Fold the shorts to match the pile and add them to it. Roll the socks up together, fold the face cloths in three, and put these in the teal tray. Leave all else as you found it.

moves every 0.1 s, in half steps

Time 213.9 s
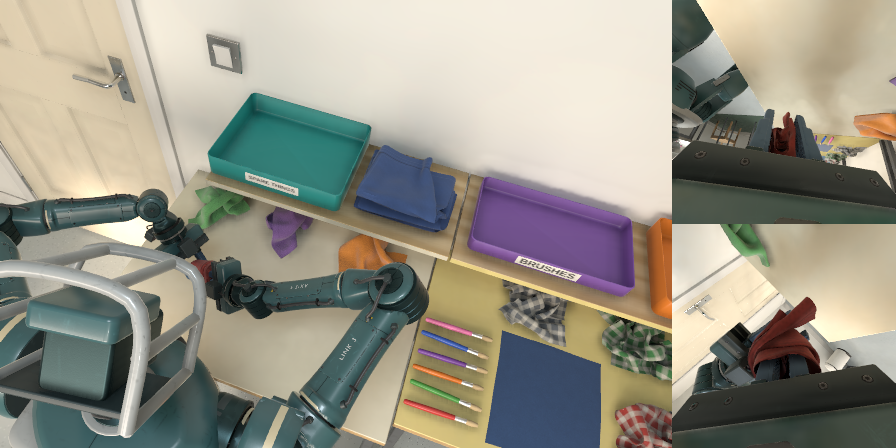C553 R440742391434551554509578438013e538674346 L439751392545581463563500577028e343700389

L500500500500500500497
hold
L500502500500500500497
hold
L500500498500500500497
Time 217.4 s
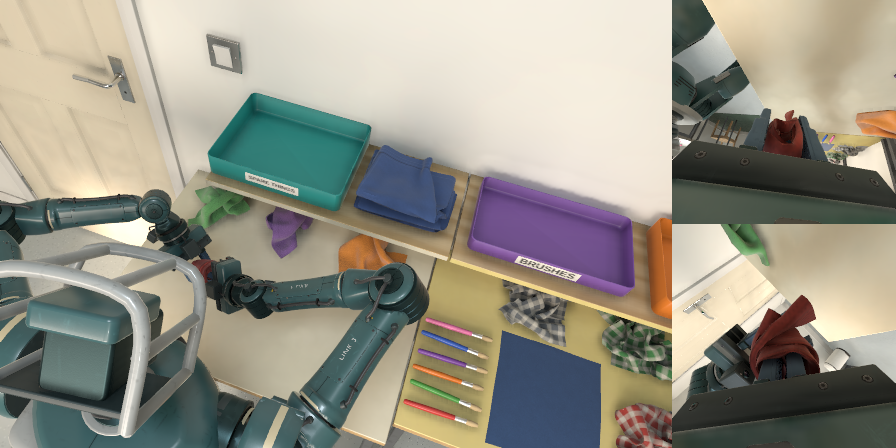C553 R440742391433551554510578438008e538674346 L441750390545581462563501577037e345700390

hold
L500500500500500498505
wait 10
R502498500
hold
R504498497
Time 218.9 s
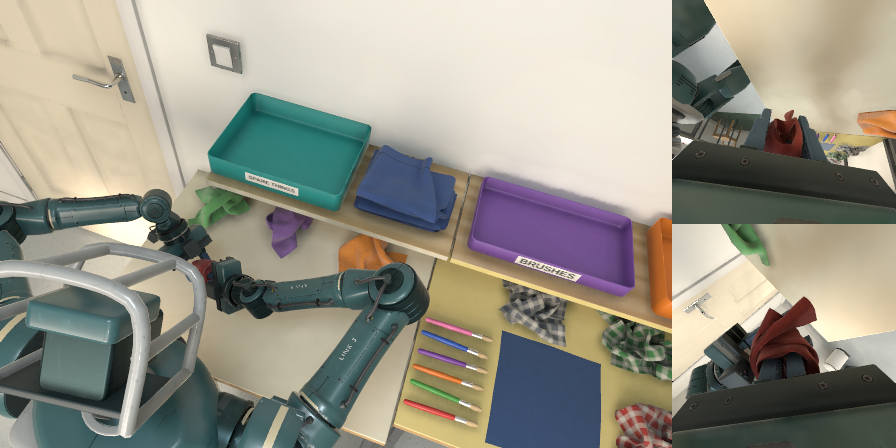C553 R440741391433551554510578438008e539674346 L442750390545581461564501577036e345700390

R506496497
R506496497
L498500502502498500505
R504498497 L498500500502500500505
L500500498502500500505
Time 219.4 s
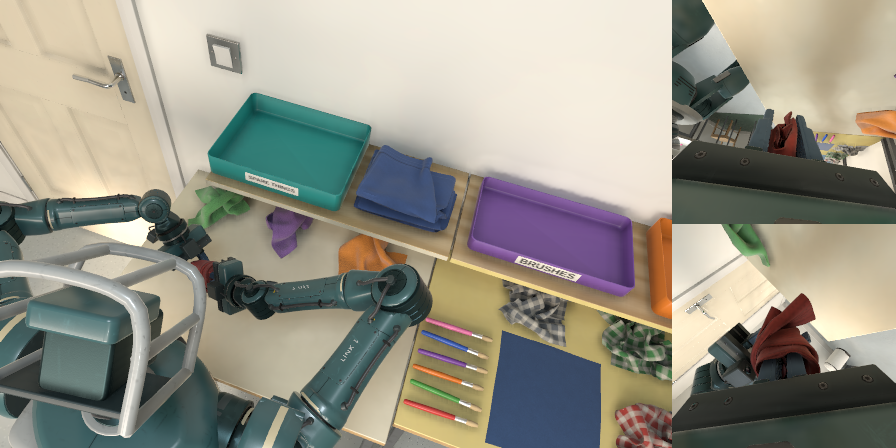C553 R441741390433551554510578438009e540673345 L441750390545581462563501577026e344700390

R502500498 L500500498500500500505
R502500500 L500500500500500500505
R502498500 L500500500500500500505
L500500500500500500505
L500498498500500500505
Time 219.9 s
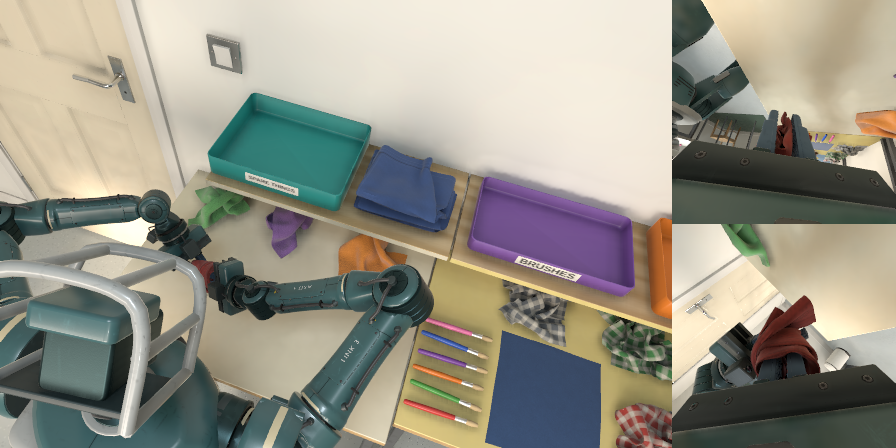C553 R441740390433551554510578438009e540673345 L441750390545581463563500578016e344700390

R502500500 L500500498500500500505
L502500500500500500505
R502500500 L500500500500500500505
L500498500500500500505
L500498500500502500505
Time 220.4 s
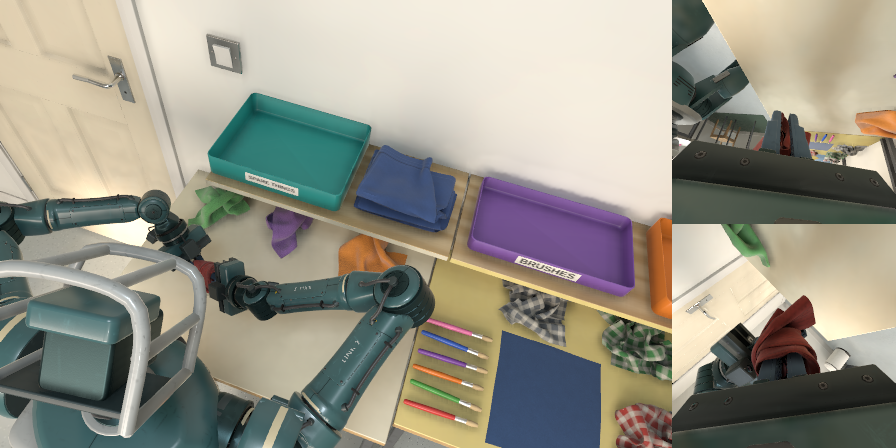C553 R442740390434551554509578438009e540672344 L441750390545581463563500578009e344700390

hold
R500500500 L500500500500500500505
hold
hold
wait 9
R498502502 L500500500500500500490
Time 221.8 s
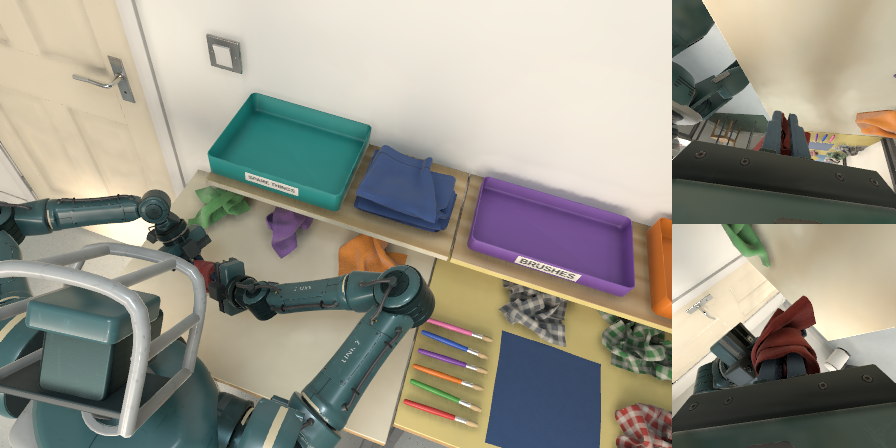C553 R442740390434551554509578438009e540672344 L441750390545581463563500577009e344700390

R494504503
R494504503
R495504505500500500497 L502498500500500500510
R493504505
R492504503 L504498497500502500525
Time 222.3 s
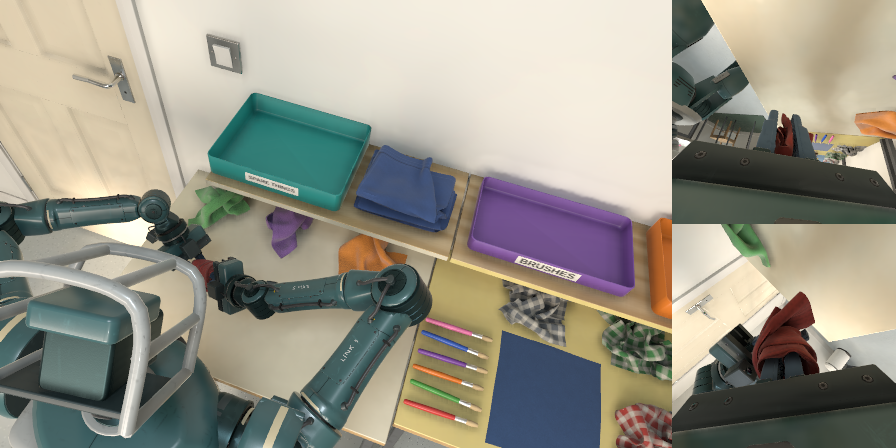C553 R441741391434551555509578438005e539673345 L441750390545581463563501578022e344700390

R494504501500500500505
R494504503 L502498498500500500531
L502496502
R498500500500498500497 L501496506500500500530
L500492510
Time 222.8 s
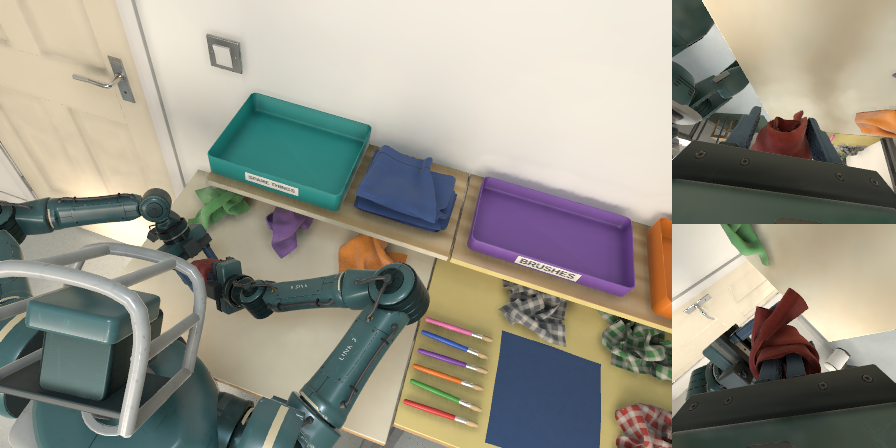C553 R440741391433551554510578438005e539674346 L442749391545581463563501577067e345700390

L498486511500500500515
R500500502500502500505 L496478511
L496472509500500500505e496484499
R500500500500500500500 L498462511e498482500
L500456510498502500500e505480505
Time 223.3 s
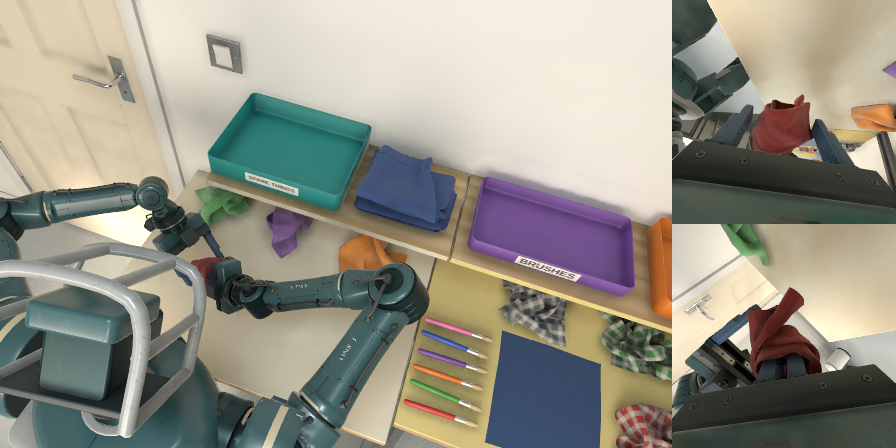C553 R440741391434551554509578438009e538674346 L441742394545581463563501577083e345697391

L503456504490506502500
L506462499483510505495
L511470494479512508500
L513476492477512508493
L514478489477512508500
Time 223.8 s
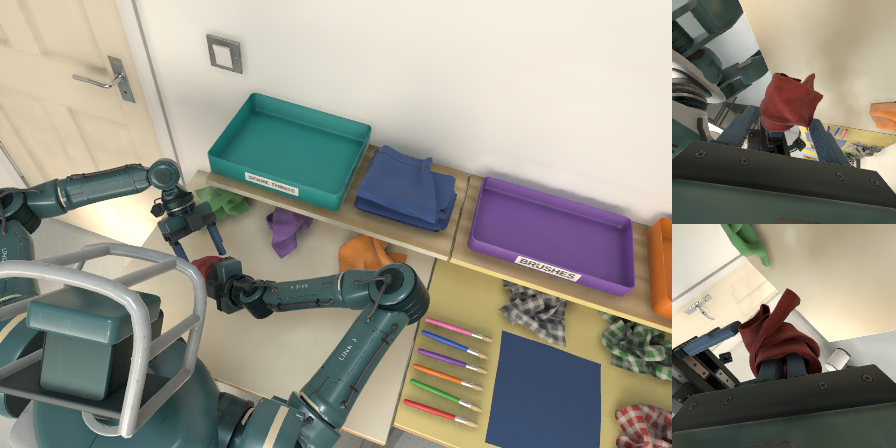C553 R440741391434551554509578438009e539674346 L443733393536576446569517570075e352695395

L514478489477512508500
L516478489477512508500
L516482487477512506493
L516486485481510505500
L513490483485508505493
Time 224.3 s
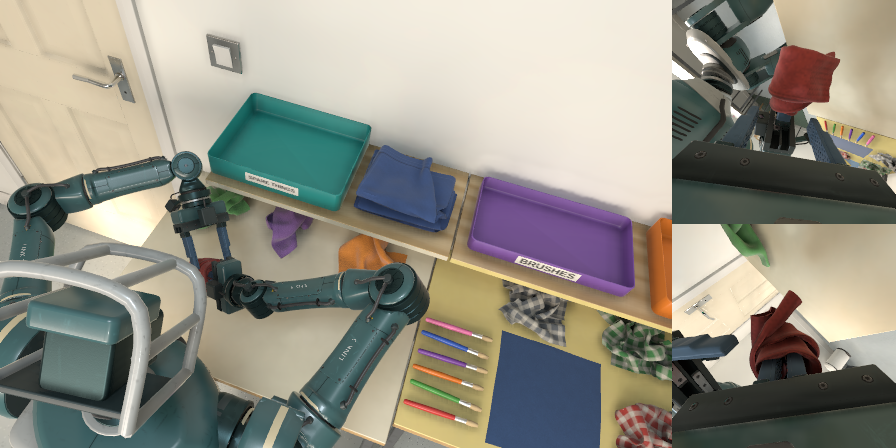C553 R440741391434551554509578438009e539674346 L447728390525565429574534558064e364695399

L513498479
L513508479
L508508486
hold
hold
hold
